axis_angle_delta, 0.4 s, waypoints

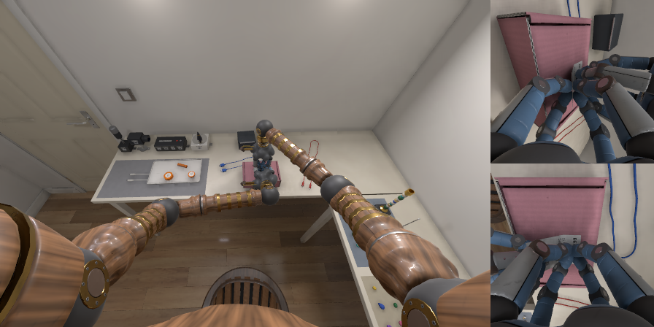R 750 -39 92, -3 -1 -100, 79 -62 -2, 5, tips 0 -12 178, 8 0 177, 0 13 177, -9 0 177. L 688 -45 103, 80 9 -59, 34 75 57, 5, tips 0 13 178, 12 0 176, 0 -12 177, -13 1 176. Base. Camera 112 6 943, 60 5 -80, 8 -100 0

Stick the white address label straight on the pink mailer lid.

right position: -0.1 -0.1 -0.3; rotation: -0.43 0.88 -0.21 0.3; gripper: 0.0; thumb: 0.0 1.0 -0.5; index: -1.3 -0.1 -0.8; middle: 0.0 -1.1 -0.6; ring: 1.3 -0.1 -0.8
left position: 0.0 0.0 0.0; gripper: 1.2; thumb: 0.0 0.3 0.0; index: 0.3 0.0 0.0; middle: 0.0 -0.4 0.0; ring: -0.3 0.0 0.0
base: 0.0 0.0 0.0
